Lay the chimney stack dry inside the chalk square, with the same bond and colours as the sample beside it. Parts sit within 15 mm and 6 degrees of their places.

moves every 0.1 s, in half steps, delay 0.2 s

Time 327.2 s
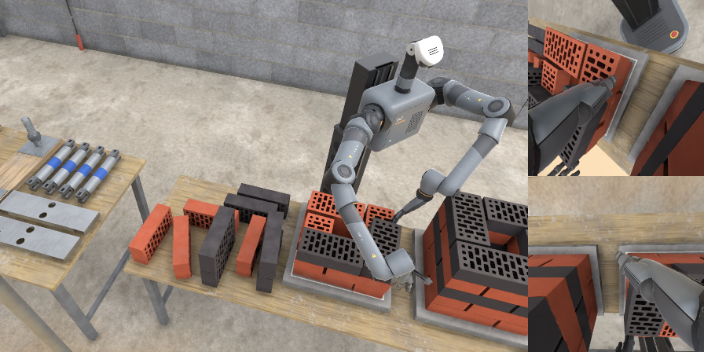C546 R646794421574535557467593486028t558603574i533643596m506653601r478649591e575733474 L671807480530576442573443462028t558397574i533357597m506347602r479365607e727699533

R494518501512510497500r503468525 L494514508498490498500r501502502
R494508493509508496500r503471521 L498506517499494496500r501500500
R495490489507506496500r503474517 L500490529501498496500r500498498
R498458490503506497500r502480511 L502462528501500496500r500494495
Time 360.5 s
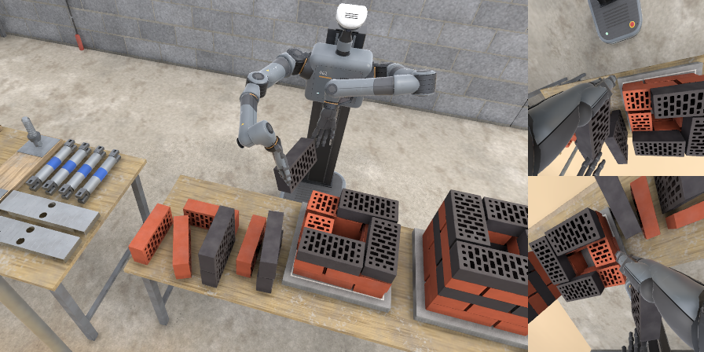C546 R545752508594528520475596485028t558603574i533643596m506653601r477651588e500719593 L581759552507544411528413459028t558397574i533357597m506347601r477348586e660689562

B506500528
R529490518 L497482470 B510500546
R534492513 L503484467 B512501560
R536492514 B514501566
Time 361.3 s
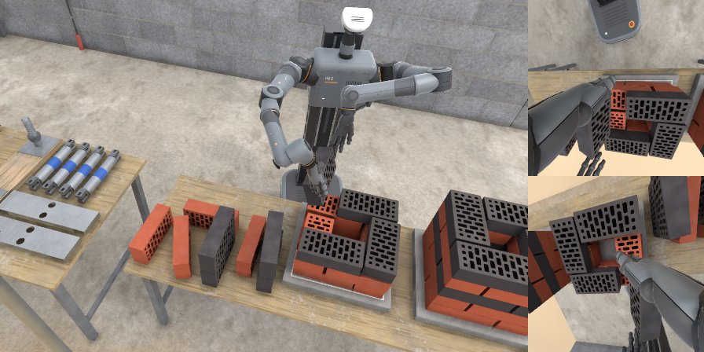C546 R585752491586529542478595479028t558603574i533643596m506653601r477651587e521718560 L608759542529544415537413467028t558397574i533357597m506347601r477348587e684689573

R510490528 B503500513
R509490529 L496482474
hold
hold
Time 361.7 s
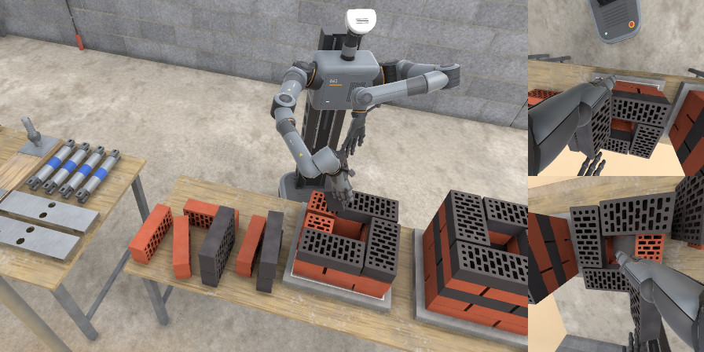C546 R597752488582528549481595477028t558603574i533643596m506653601r477651587e526719554 L617759541535544418539413470028t558397574i533357597m506347601r477348587e688689576

hold
hold
hold
hold
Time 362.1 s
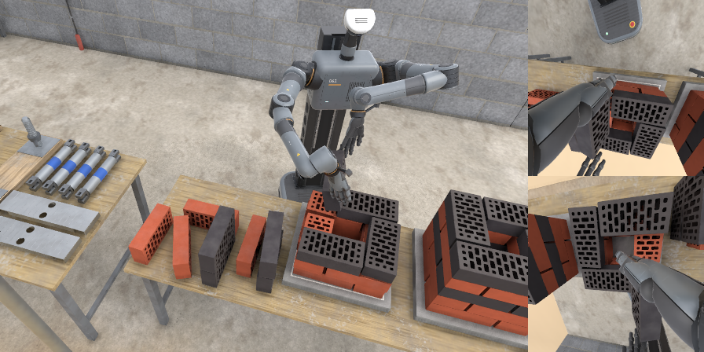C546 R596752488583528548481595477028t558603574i533643596m506653601r477651587e526719554 L616759541535544417539413470028t558397574i533357597m506347601r477348587e688689575

hold
R503502530 L493494477480476513500
R493518532 L485512479
R487538532524514499500 L479534480
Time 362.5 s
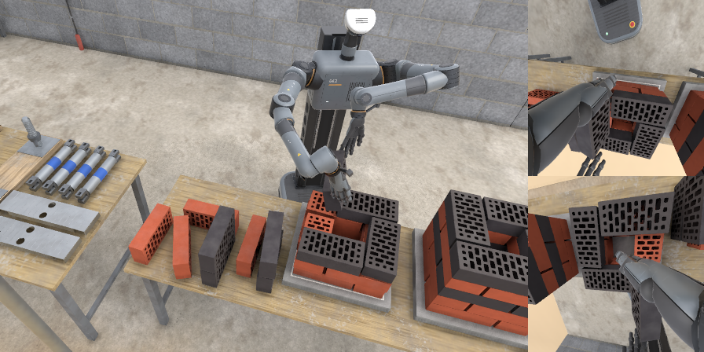C546 R596752488583528548481595477028t558603574i533643596m506653601r477651587e525719554 L616759541535544417539413470028t558397574i533357597m506347601r477348587e687689575

R486552530 L478548476482476512500
R498560527 L488550474
R510556526 L498546472e473520481
R518542527 L503532475
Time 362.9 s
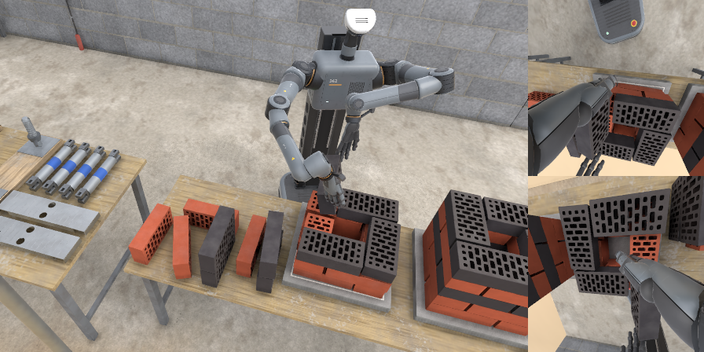C546 R590763489583528548480596478028t558603574i533643596m506653601r477651587e521724556 L611770542535544417539413470028t558397574i533357597m506347601r477349588e681694570

R516526525 L501516477482478510500
R512516524 L497506478
R507512521522512497500 L495500479482478510500r504531527
R507508521522510497500 L496496480r504531526
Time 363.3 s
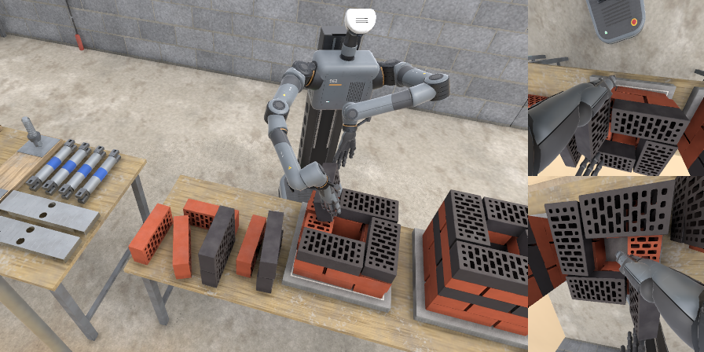C546 R589773489583528548480596478028t558603574i533643596m506653601r477651588e521728556 L611780543535544417538412470028t558397574i533357597m506347601r478351591e677697567

R507504521 L494494481r504532526
R501502524 L489492480
R494504528 L481490480484480510500r504530523
R484504530r503469526 L469490480
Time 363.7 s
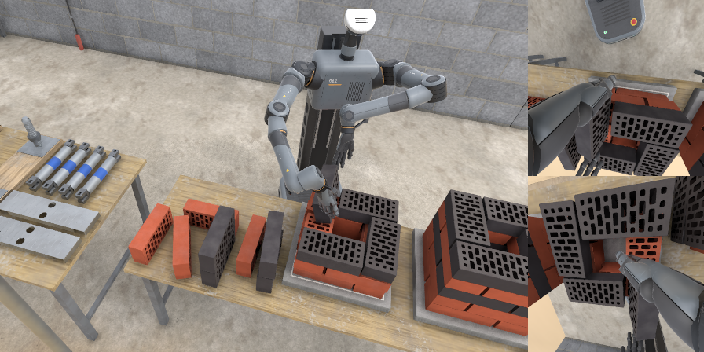C546 R588775489583528548481596478028t558603574i533643596m506653601r478649590e521729556 L610782544535543417538412471028t558397574i533357597m506347601r478355596e675699566

R475506534 L459492481
R468508540r503470525 L452496480
R466512542 L448500479480478511500
R466516542 L446506479r503527520
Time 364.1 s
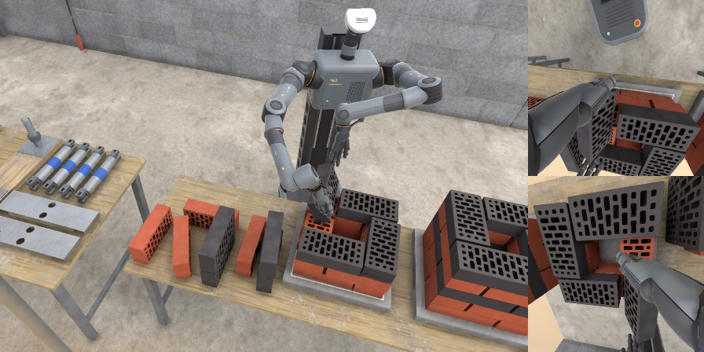C546 R581776491583529548480595478028t558603574i533643596m506653601r478647592e515728559 L603782546535544417539413470028t558397574i533357597m506347601r478357598e668701564

R466522542525512494500 L448510477e431512493
R472526541r503471525 L454514476r503527520
R476530540526512496500 L459518474r503526520
R487528536 L471514472
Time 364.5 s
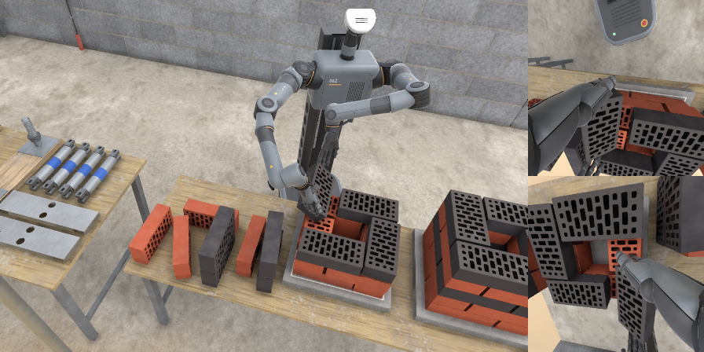C546 R569780494583529548480595477028t558603574i533643596m506653601r478648591e508730563 L590787549534545417539413469028t558397574i533357597m506347601r478357598e656705562

R497522531 L483508469r503526520
R509512529r503469526 L495500466r503526521
R514506528
L504490464
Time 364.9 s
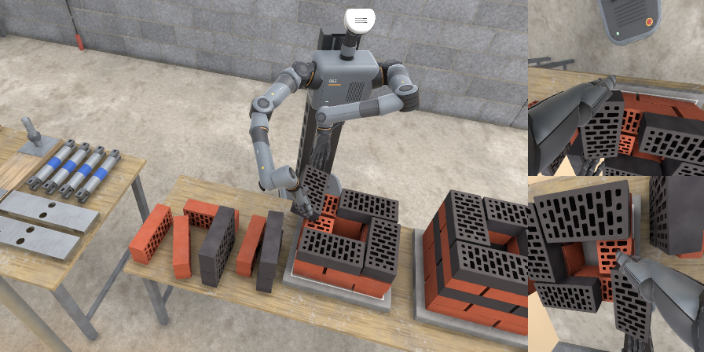C546 R564784496583529548479595477028t558603574i533643596m506653601r478649591e506731565 L585791551534544417539413470028t558397574i533357597m506347601r478355596e650708562

L504490464481476508500
hold
R522502526 L509490465
R530504524 L516492464
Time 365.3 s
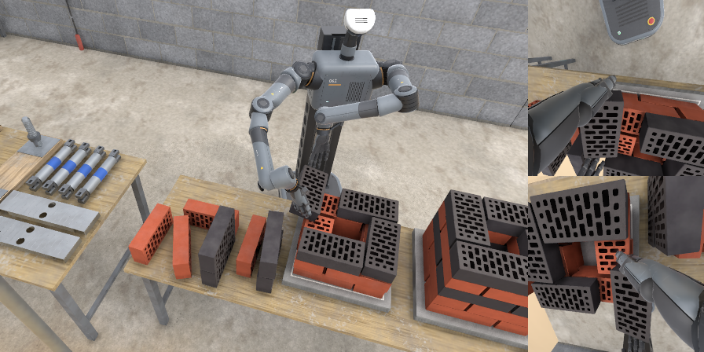C546 R564785496583530548479595477028t558603574i533643596m506653601r478649590e506731565 L585791550534545417540414470028t558397574i533357597m506347601r478354595e650708561

R542508521 L528496461
R555510516 L541500456
R568514511523510493500 L553502453
R577516507522508489500 L561506453
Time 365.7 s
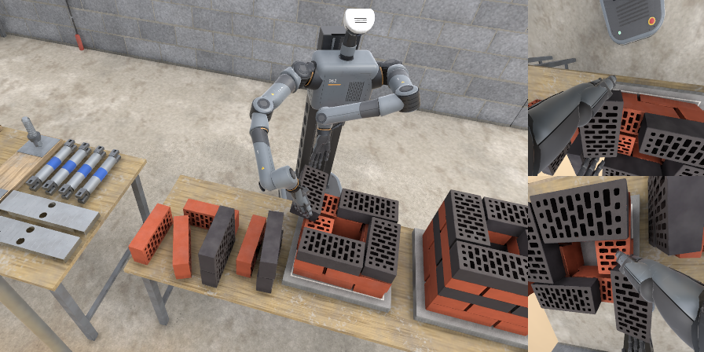C546 R566785496583531547477595479028t558603574i533643596m506653601r477650589e508731563 L588792550533545417542414470028t558397574i533357597m506347601r478352593e654708561

R581518504 L563508453
R569518505518506488500 L554508455483478498500r504531526
R545516508 L535504463
R520514514516510490500 L516502472484480500500
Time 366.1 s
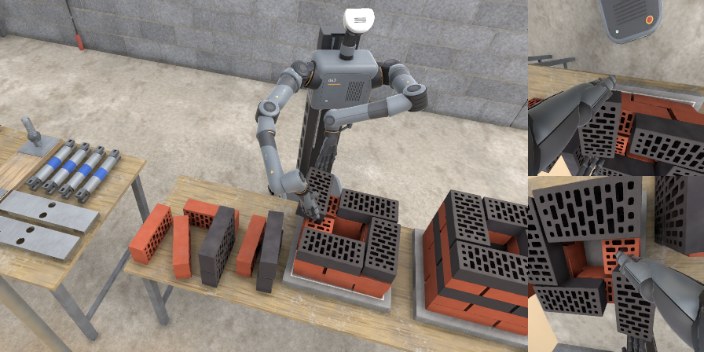C546 R577788492582530549478595479028t558603574i533643596m506653601r478649591e516734559 L598795547534545418542414470028t558397574i533357597m506347601r478352593e662707562

R506512517 L505502476485484499500r504531525
R500512508513508493500r503471524 L503504487488488501500
R497514497509506496500r503471523 L503506497492490500500r503529521
R495510485505504497500r503474520 L502508510495494497500r503527518e481500498
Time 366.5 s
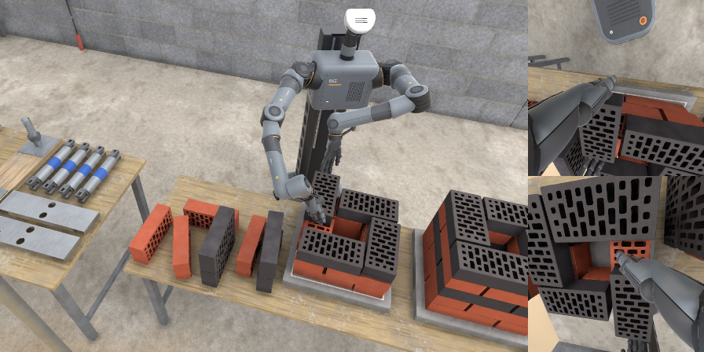C546 R577791491582529549480595477028t558603574i533643596m506653601r478642599e518736558 L599797548534545417539413469028t558397574i533357597m506347601r478359601e662708562

R493504479502502498500r502478515 L502508518497500497500r503521513e477502499
R497492484r502482511 L502504508495510495500r501511507e485496499
R498484492r501493504 L499498494494520493500r500501501
R500478498502502500500r500501500 L493494487496526491500r500495498
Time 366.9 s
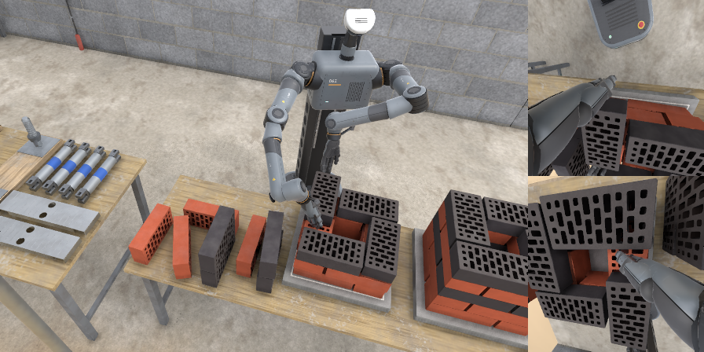C546 R575792487582530549480595475028t558603574i533643596m506653601r481618617e523737557 L598798551530544416535412467028t558397574i533357597m506347601r481381616e659708561

R498474500r500502498 L490492484495532489500r500492495
R498472502r499507496 L488490482495534489500r499491494
R498474502r498517488 L486492485495534489500r500493495
R500474500r498518487 L487492487497536488500r499487490
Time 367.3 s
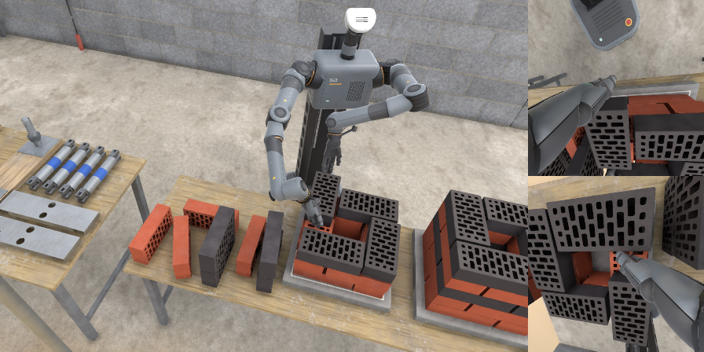C546 R575787487583529548480595476028t558603574i533643596m506653601r481620616e522735557 L596797548513540409520409462028t558397574i533357597m506347601r480373612e659705562

R500474500r498514489 L485492487498536490500r499487489
R500472500r499509491 L483494489498536490500r499488489e499478506
R500474500r499507492 L484494491496534491500r499493493
R500478500 L485494489496528491500
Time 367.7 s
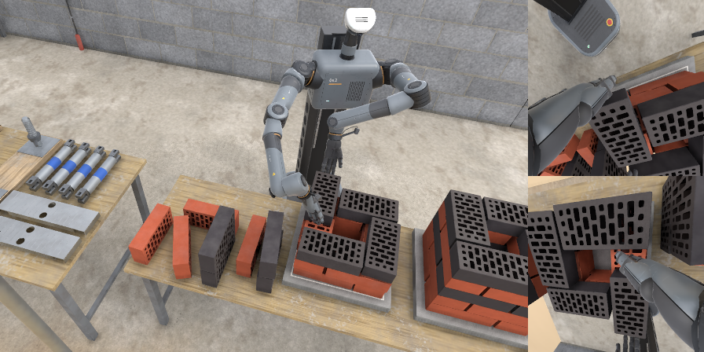C546 R574781487583529548480595476028t558603574i533643596m506653601r479639603e520732557 L592795545490538408502408461028t558397574i533357597m506347601r479359601e659701563

R500484500 L486496485496520493500
R502492500 L488498474495510497500
R502496500r500501500 L491496461494502501500
R502496500 L491496451
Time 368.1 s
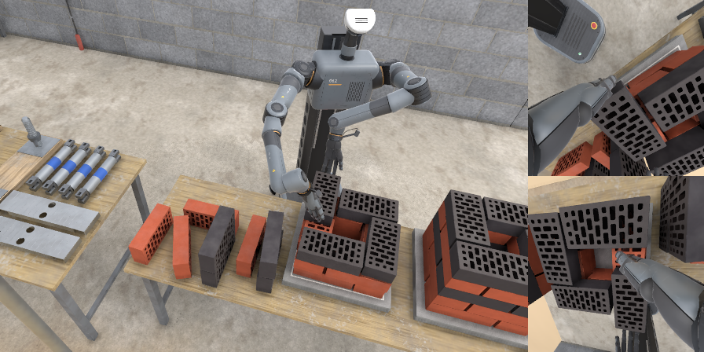C546 R574778487583529548480595476028t558603574i533643596m506653601r478644597e520731557 L588795542478537410491407464028t558397574i533357597m506347601r478355597e659700563

L489498441496498501500r500501501
R500496498 L483498426492498502500m500502503
R497498495 L483498414i500503504m500504505r501506507e487508497
R494500493 L481500408i499507509m500506508r501507509
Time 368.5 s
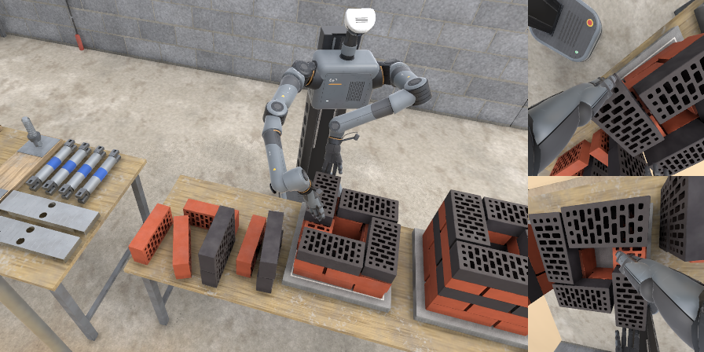C546 R575776488583529548480595476028t558603574i533643596m506653601r478645597e520731557 L586794534478538410491408463035t558397574i534351588m506340592r477349588e660702563

R496502493 L482500420i499507510m500507509r501507509
R499498496 L490500457492498502500i499506507m500507509r501506508
L498500484494500501500i499506508m500507509r501507508
L504500501494500501500i499508509m500508510r501508509
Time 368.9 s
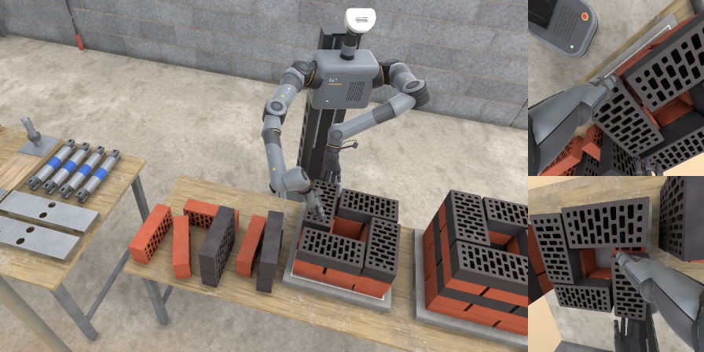C546 R574776487583529548480595476028t558603574i533643596m506653601r478645597e519730557 L583794522478538410491408463033t558397574i534353591m506342594r478351590e658704562

L505500513496500501500i499507508m500508510r501508509
R500502498 L503500512i499505505m500508509r501507508
Li500503503r501507507
L500498502498498500500i500502502m500505505r501505505
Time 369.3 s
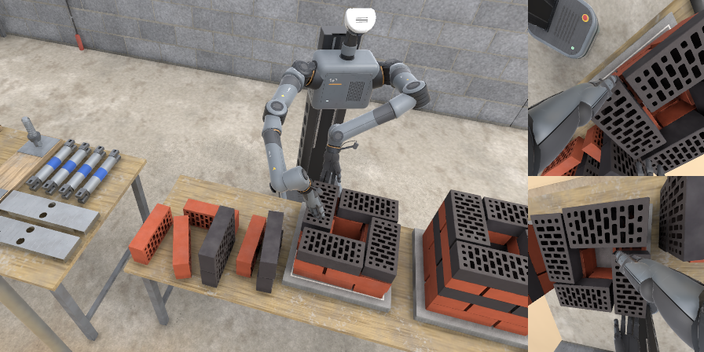C546 R574776486583529548480595476028t558603574i533643596m506653601r478645597e519730557 L583795524477539411490408463026t558397574i533361600m506350604r478359600e659703562

Li500497497r500503503
Li501496495m500501501
Lr500501501
Lm500499499r500499500
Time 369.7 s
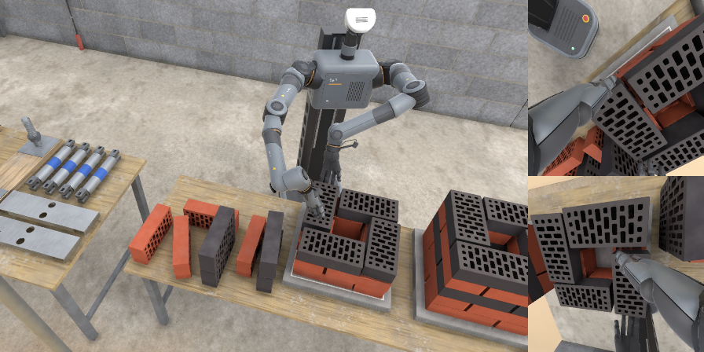C546 R574775487583529548480595476028t558603574i533643596m506653601r478645597e519730557 L583795525477538411490408463025t558397574i533360599m506352607r479361602e659703562

R498500502 Li500499499m500499499r500499499
Lm500498498r500498499
Lm500498497
R500500500 Lm500497497r500497496
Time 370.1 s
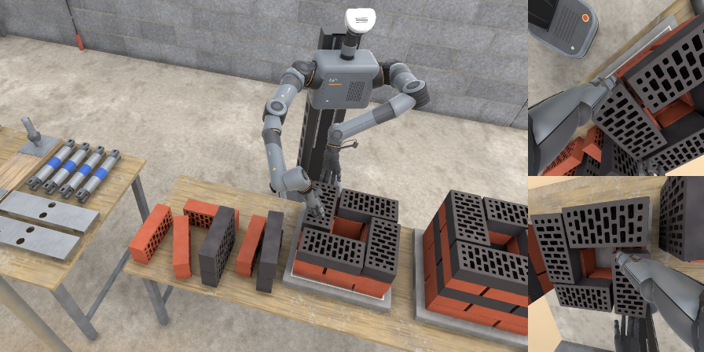C546 R574776487583529548480595476028t558603574i533643596m506653601r478645597e519730557 L583795524477538410491407463027t558397574i533358596m506350605r479359601e659703562

Lm500497497r500497496
Lr500497496
R500490500 L500490500r500497496
R500474500 L500474500
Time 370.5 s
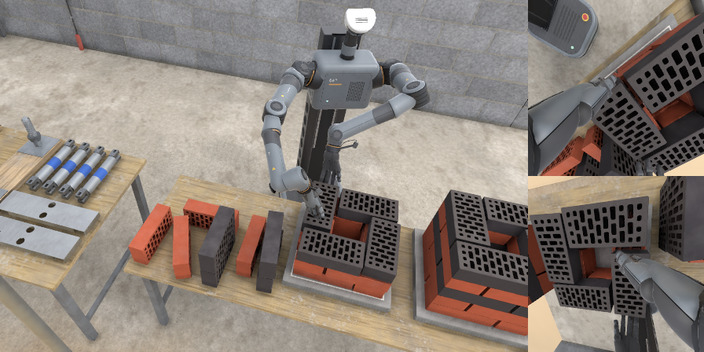C546 R574776487583529548480595476028t558603574i533643596m506653601r478645597e519730557 L583795524478538410491407463028t558397574i533358596m506347602r478358601e658703562

R500452502 L500452500
R500434502 L500434502
R493428504500502500500 L501426504500504500500e522456516
R483434508498506500500e472462512 L501426506500508500500e513472511
